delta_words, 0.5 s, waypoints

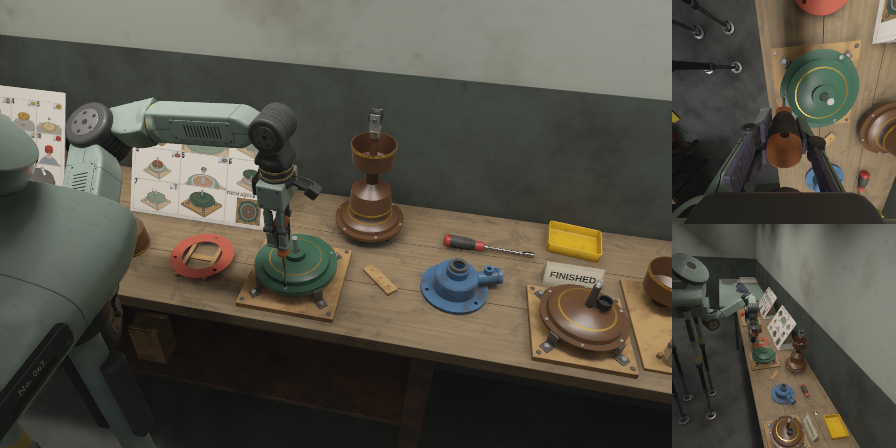R -105 709 798, 0 100 0, 29 0 96, 31. Base. Camera 934, 0 65 76, 100 -1 0

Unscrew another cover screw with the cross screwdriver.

R left 1 down 3 away 1 ccw 66 close 9 B500500500
